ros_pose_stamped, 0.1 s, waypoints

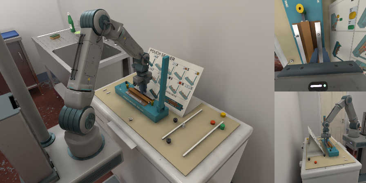R 511 145 84, 0 0 -100, 100 1 0, 14. Base. Camera -73 -601 764, 48 66 -58, 78 -62 -6
pose: {position: {x: 0.5110, y: 0.1450, z: 0.0838}, orientation: {x: 0.704, y: 0.710, z: 0.000, w: 0.000}}
gripper: {position: 0.0141}
base: {forward: 0.0000, left: 0.0000, turn_left: 0.000}

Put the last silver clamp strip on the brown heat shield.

pose: {position: {x: 0.5111, y: 0.1451, z: 0.0786}, orientation: {x: 0.704, y: 0.710, z: 0.000, w: 0.000}}
gripper: {position: 0.0100}
base: {forward: -0.0002, left: 0.0000, turn_left: 0.001}
